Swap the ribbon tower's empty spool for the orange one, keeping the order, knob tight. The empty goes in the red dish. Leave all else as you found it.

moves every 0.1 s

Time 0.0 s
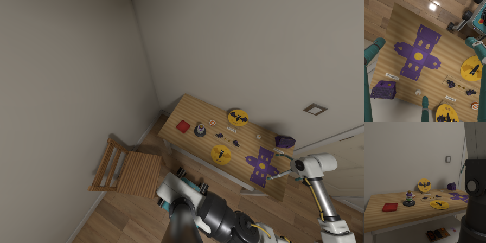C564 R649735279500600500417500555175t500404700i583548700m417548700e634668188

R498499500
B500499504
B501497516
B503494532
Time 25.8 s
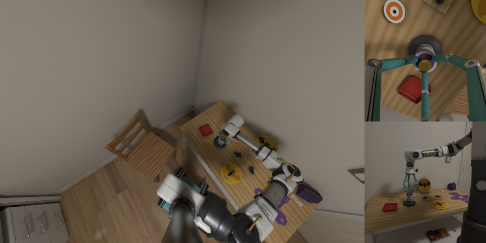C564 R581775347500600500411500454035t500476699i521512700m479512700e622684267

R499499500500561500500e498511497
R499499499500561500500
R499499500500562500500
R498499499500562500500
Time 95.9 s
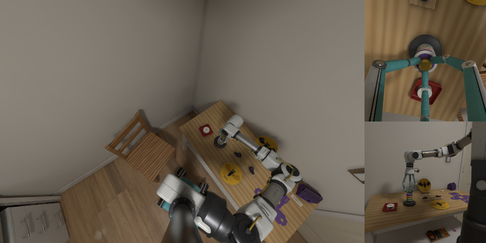C564 R581776347500600500402500481022t500483700i515509699m485508699e621685267

R498498499500564500500e498512496
R498498499500563500500
R498498499500563500500
R498498499500563500500
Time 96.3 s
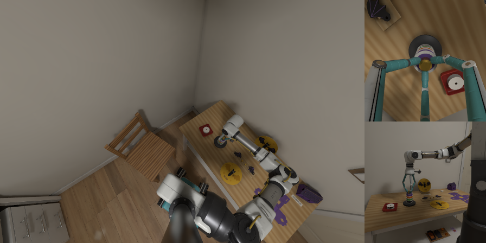C564 R580776347500600500417500556022t500484699i515509699m484509699e620690265

R497498499500563500500
R497498499500563500500i487490495e496514495
R497498499500564499500
R498498500500564499500
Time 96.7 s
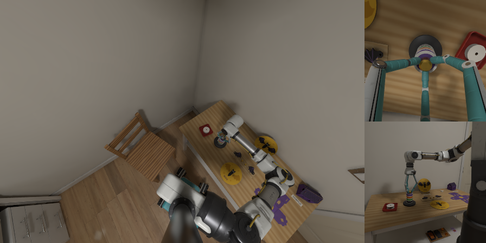C564 R580776347500600499482501598022t500484699i516509699m485509699e618695264

R498498500500564500500
R498498500500563500500e493515495
R498498500500563500500
R498498500500563499500
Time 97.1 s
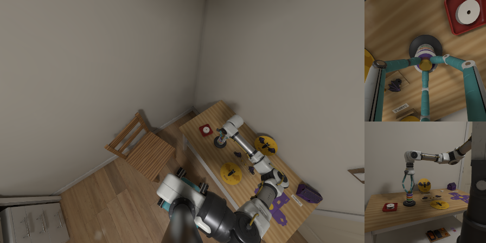C564 R580776347499600499557501582022t500484699i516509699m485509699e615702262

R498498500500564499500
R499498500500563499500e491517496
R499498500500563500500
R499498500500563500500
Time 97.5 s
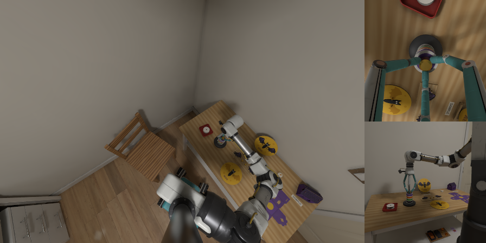C564 R580776347499600500599501517022t500484699i516508699m485509699e611708261

R499498500500562499500
R499498500500556499500e487516497
R499498500500546499500i486492495m513490494
R499498500500529500500t500510497i488493496m511491495
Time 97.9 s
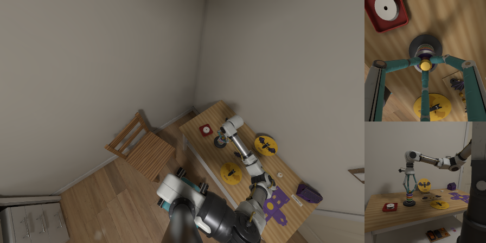C564 R580776347499600500588501453022t500484700i516508699m485509699e607715260

Rt500508497i490495497m509493496
hold
Ri491494497
hold
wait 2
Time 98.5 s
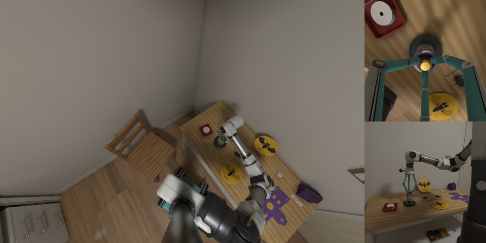C564 R580776347499600500585501448023t500483699i516509699m484508699e605716260

hold
R499497499
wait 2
R499498499500499499500t500507498i493495498m508496497
R499497499500495499500t500502499i498498499m503499499
R498497500500480500500t500499500i501500500m499500500
R498497500500463500500t500499500i501501500m499501500
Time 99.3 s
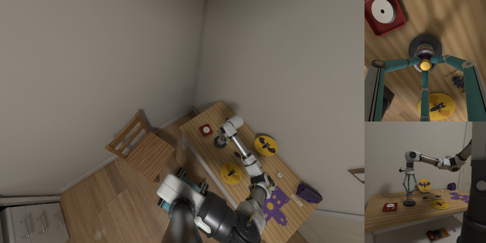C564 R580776347500600500589500455025t500482699i517509700m483509700e606715260

R498498500500447500500t500499500i501501500m499501500e516481503
R499499499500439500500t500498500i502501500m499501500
R500499499500435500500t500495500i504502500m497502500
R499499499500434500500i503502500m497502500
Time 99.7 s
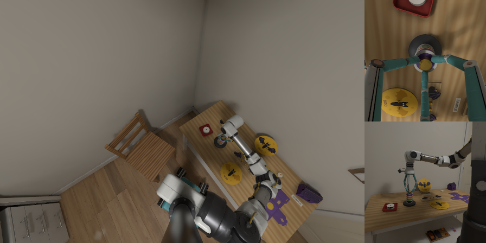C564 R580775347500600500597500524031t500479699i519511700m481510700e612708261

R498499499500434500500m498502500e513479503
R498499499500434500500m500501500
R499499499499434500500
R499499499499433500500
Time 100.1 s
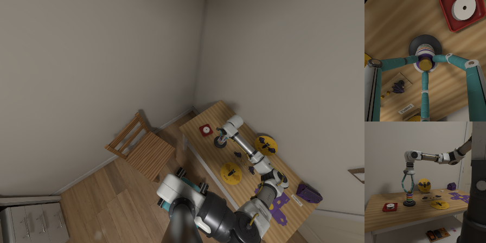C564 R580775347500600500548500588036t500476699i521512700m479512700e616701262

R499498500500434500500
R499499499500434500500e509481504
R499499499500434500500
R499499500500433500500
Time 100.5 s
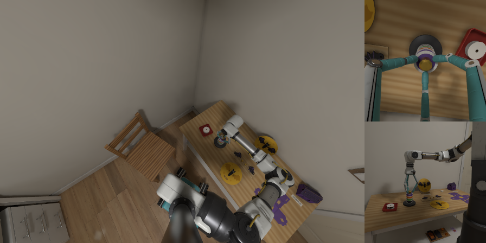C564 R580775347500600500468500595036t500476699i521512700m479512700e619695264

R499499500500433500500
R499499500499434500500
R500498500500434500500e505482505
R499498500500434500500
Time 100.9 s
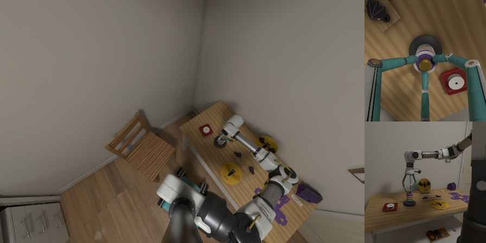C564 R580775347500600500408500540036t500476699i521512700m479512700e620689266

R499498500500434500500
R499499499500434500500
R499499500500433500500
R499499500500433500500
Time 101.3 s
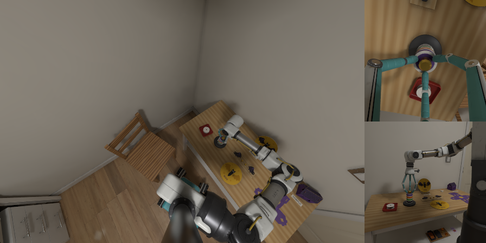C564 R581775347500600500409500460036t500476699i521512700m479512700e622684267

R498499500500433500500e503485504
R498499500500434500500
R498499500500434500500
R498498500500435500500
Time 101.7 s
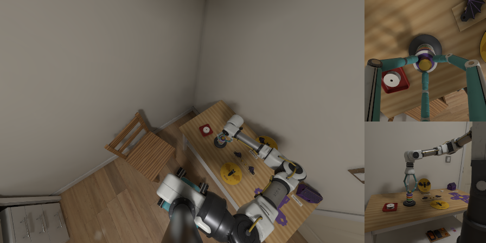C564 R580775347500600500468500405036t500476699i521512700m479512700e622679269

R499498500501443500500
R499499500501454500500
R499499499500471500500e501494501
hold
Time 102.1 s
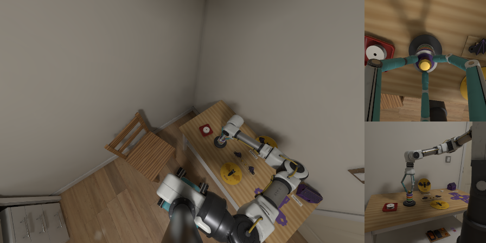C564 R580775347500600500527500404036t500476699i521512700m479512700e622676269

R498499500
hold
hold
hold
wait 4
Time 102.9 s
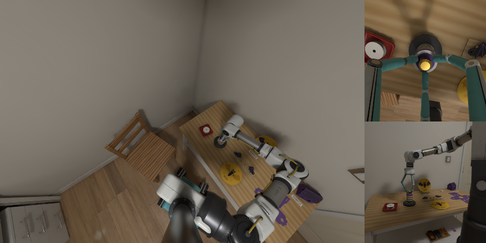C564 R580775347500600500531500405036t500476699i521512700m479512700e622676270

R498500500500501500500t500505500i495497500m505497500
R498500500500503500500
R498499500500508500500t500505500i495497500m505497500
R499498499500515499500t500505500i499499500m505497500
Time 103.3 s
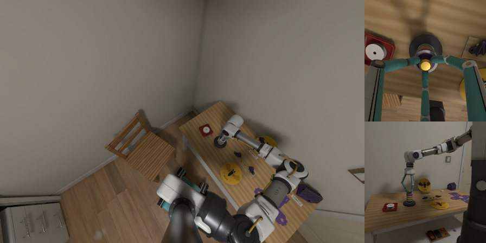C564 R580776347500600500525500403026t500482700i517510700m484509700e622676270

R499499499500526499500t500505500m501499499
R499500499500539500500t500504498i491496497m507496497
R499502499500550500500t500512495i481491493m516490493
R499502499500555500500t500519492i473486488m525485489
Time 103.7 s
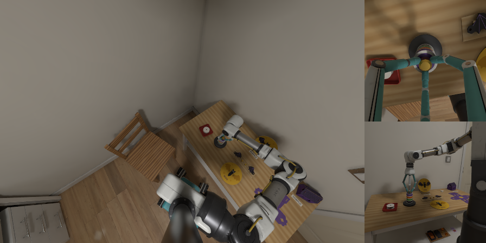C564 R580776347500600500475500403022t500483699i516508699m485508699e622679269

R499502499500556500500t500520493i473486489m526485489
R498503499500557500500m526485489
R498502499500557500500
R498502499500557499500
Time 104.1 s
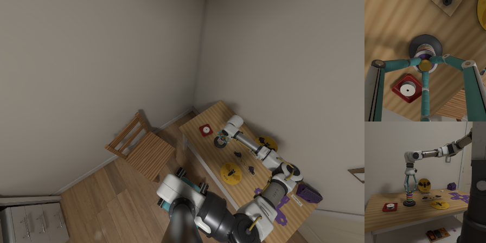C564 R581776347500600500418500442021t500484698i515508699m486508699e621684267

R498502499500556500500i473488489
R498502499500556500500
R498501499500557500500
R498501499499557500500
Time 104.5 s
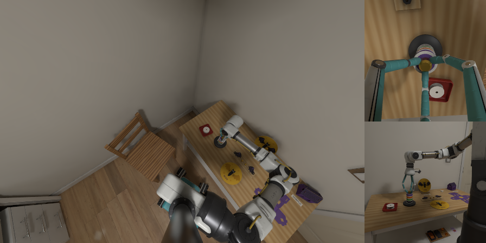C564 R580776347500600500400500509021t500484698i515508699m485508699e620689266

R498502499499557500500
R498502499500557500500
R498501499500557500500
R498501499500556500500
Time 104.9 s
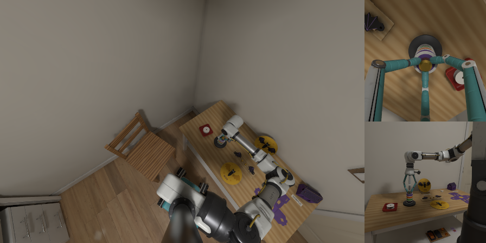C564 R581776347500600500431500572021t500484698i515508699m485509699e618695264

R497502499499556500500
R497502499499551500500
R498501499500544500500
R498501499500538500500
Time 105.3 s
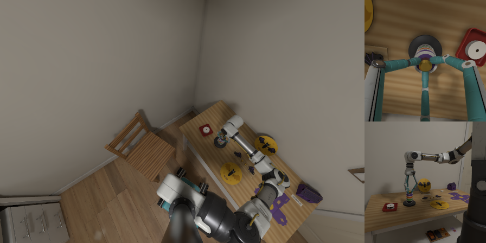C564 R580776347500600500485500599021t500484698i515508699m485509699e616700263

R498502499500536500500
R498502499499535500500
R498501500499535500500
R498501499499535500500i473489490m525484489
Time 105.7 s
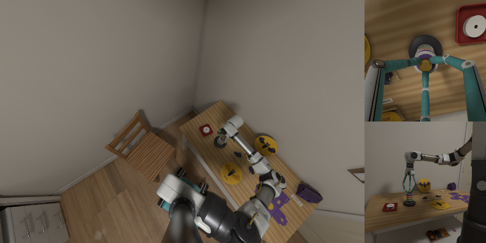C564 R580776347499600500529501596021t500484698i515508699m486509699e614704262

R498502499500535500500
R498502499500535499500
R498501499500535499500
R498502500500529500500
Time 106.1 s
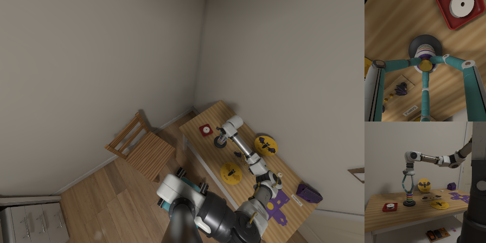C564 R580776347500600500566500575021t500485698i516508699m486509699e611709261

R498502500500521500500i472490489m525482489
R498501500500515500500
R498501500499513500500
R499499500500496500500
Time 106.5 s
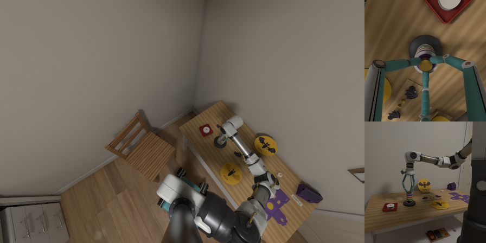C564 R580776347500600500579500561021t500485698i516508699m486509699e610711261

hold
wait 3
Rt500510497i484494495m515491495
R499498500t500501500i499499500m502499500
Rt500499500i501500500m499500500
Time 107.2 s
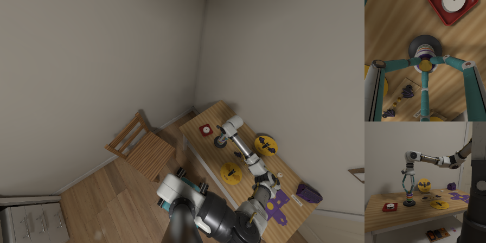C564 R580776347500600500574500567023t500483699i516510699m484509700e610710261

R499497500t500499500i501501500m499501500
R499495500t500499499i501501499m499501499
R499492499t500498500i502501500m498501500
R499487499t500492500i506504500m493504500
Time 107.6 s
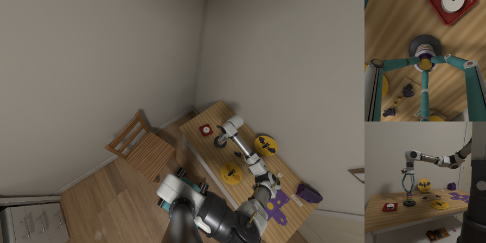C564 R580774347500600500574500567029t500480699i518511699m481510699e610710260

R498482499t500485500i511506500m489507500
R498477500t500483500i514508500m486508500
R499472499t500483501i515508500m486509500
R503464494t500484501i515508500m485509500e516478501
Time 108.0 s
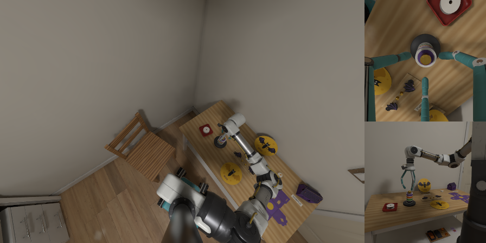C564 R580766347500600500574500567071t500457699i536521699m464521700e612708261

R507458487t500484500i515509500m485509500e529463495
R516463472t500489500i511506500e537460480
R524473459e536471464
R529484450m498501500e531483451
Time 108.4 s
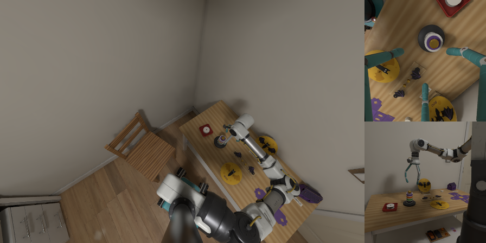C564 R587754336500600501574499567099t500444700i549528699m452528700e623696255

R531490447
R531494448
R530495451
R524497459
